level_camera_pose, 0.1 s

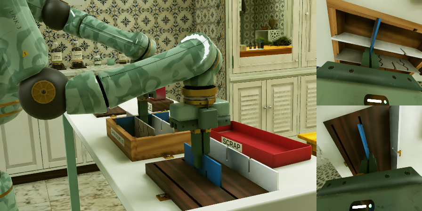R 74 263 741, 0 100 0, 94 0 34, 3. L -55 256 1089, -1 100 -1, 35 -1 -94, 3. Base. Camera 311, -1 19 98, 100 5 0
R518566435500600500594500534003 L486564522499600499535499406003 B500500500

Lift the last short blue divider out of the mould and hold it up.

R519566435500600500594500534020 L486559522499600499535499406000
